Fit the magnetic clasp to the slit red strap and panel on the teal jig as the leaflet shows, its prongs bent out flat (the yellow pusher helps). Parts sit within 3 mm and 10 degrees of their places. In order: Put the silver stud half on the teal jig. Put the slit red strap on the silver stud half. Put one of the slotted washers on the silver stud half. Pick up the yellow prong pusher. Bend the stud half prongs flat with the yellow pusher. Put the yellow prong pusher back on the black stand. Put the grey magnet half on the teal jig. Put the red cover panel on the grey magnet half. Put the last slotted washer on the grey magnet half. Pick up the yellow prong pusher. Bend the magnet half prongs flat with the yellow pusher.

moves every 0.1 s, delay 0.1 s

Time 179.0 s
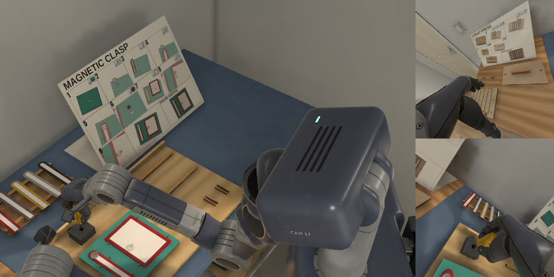C544 R424769470492600505423491564010t514532625i524558625m506556626r490543556l478542551e517757441 L417723368500600500600500501096t515512623i521394624m504394625r487393622l472396602e496726360

Rt503515495i498490496
hold
R501501498
R501504498
R501508498
R501511498
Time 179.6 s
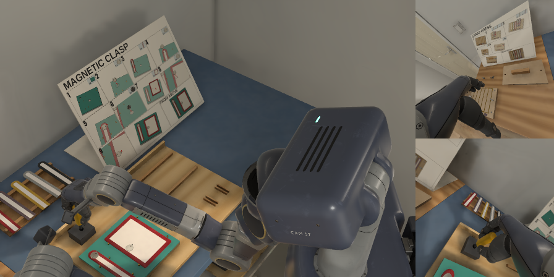C544 R424770470492600505423491564010t514532624i524559625m506556626r490543556l478542551e517757440 L417723368500600500600500501096t515512623i521394624m504394625r487393622l472396602e496726360

R501510499
R501508500
R501505499
R501502499
R501500499
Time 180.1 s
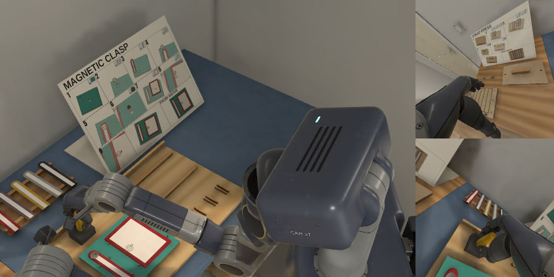C544 R424775469492600505423491564010t514532624i524559625m506556625r490543556l478542551e519758438 L417723368500600500600500501096t515512623i521394624m504394625r487393622l472396602e496726360

hold
R501499499
hold
Rt502511497i498492497
Rt501504499i499497499m500499499
Rt500499500i500501500m500501500
Rt500498500i500502500m500502500
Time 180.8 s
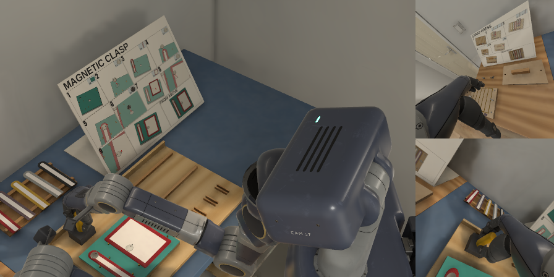C544 R424775469492600505423491564011t515532624i524559625m506556625r490543556l478542551e519758438 L417723368500600500600500501096t515512623i521394624m504394625r487393622l472396602e496726360

Rt500497500i500503500m500504500
Rt500496500i500504500m500505500
Rt500490500i500510500m500514500r500499502l501498502
Rt500493500r500498506l500499503
Ri499506500r500499504l501498506
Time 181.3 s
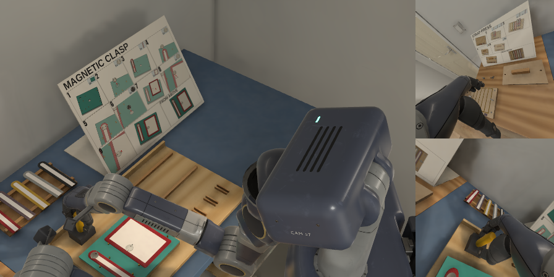C544 R424775469492600505423491564023t515526625i524565626m506563625r490543557l478541551e519758438 L417723368500600500600500501096t515512623i521394624m504394625r487393622l472396602e496726360

Rr500499503
Rr500500502l500499502
Rt501500500l500500502
R501498499r500500502
R501492499r500500502
R501484499r500500502l500500502
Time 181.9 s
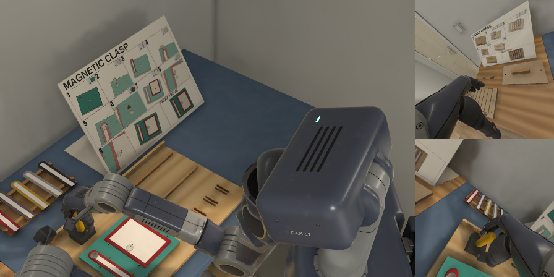C544 R424775469492600505423491564035t515522625i523571626m506572625r490541563l478539558e519758438 L417723368500600500600500501096t515512623i521394624m504394625r487393622l472396602e496726360

R501473499r500500502e491492514
R501465499l501500501
R501457500
R501453499r500499501
R501457498
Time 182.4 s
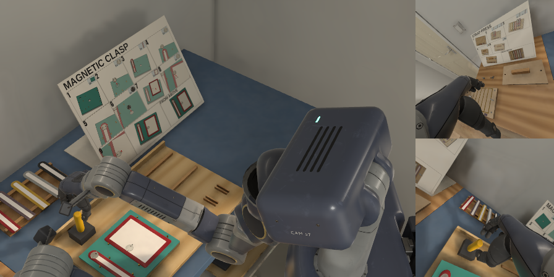C544 R424760470492600505423491564035t515522625i523571626m506572625r490541565l479539560e513754444 L417723368500600500600500501096t515512623i521394624m504394625r487393622l472396602e496726360

R501464499
R501472499
R501480499
R500488499e494491508
R501493499
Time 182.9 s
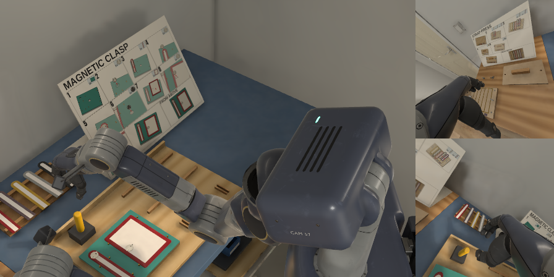C544 R424742469492600505423491564035t515522625i523571626m506572625r490540566l479539560e505747451 L417723368500600500600500501096t515512623i521394624m504394625r487393622l472396602e496726360

R501496499
R501498499
hold
hold
hold
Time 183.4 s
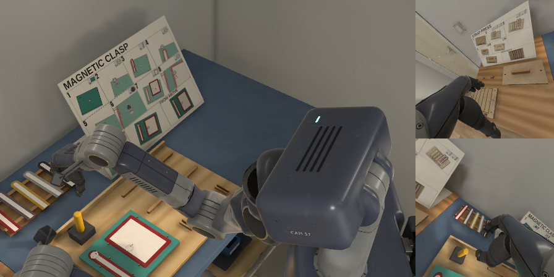C544 R423740469492600505423491564035t515522625i523571626m506572625r490540566l479539560e504745453 L417723368500600500600500501096t515512623i521394624m504394625r487393622l472396602e496726360

hold
hold
hold
hold
hold
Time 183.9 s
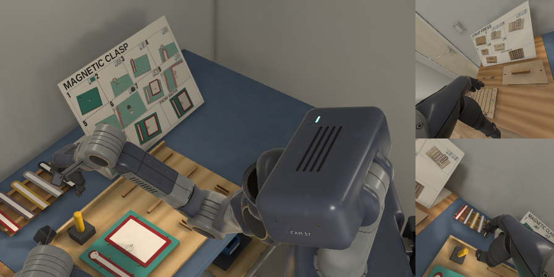C544 R423740469492600505423491564035t515522625i523571626m506572625r490540566l479539560e504745453 L417723368500600500600500501096t515512623i521394624m504394625r487393622l472396602e496726360

done
